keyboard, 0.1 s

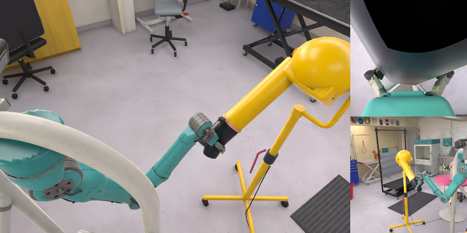R 213 910 650, 40 89 21, 66 -12 -74, 96. Camera 1819, 2 74 67, 100 -3 0

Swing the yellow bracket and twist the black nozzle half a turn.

> a2 s1 k1 e2 l1
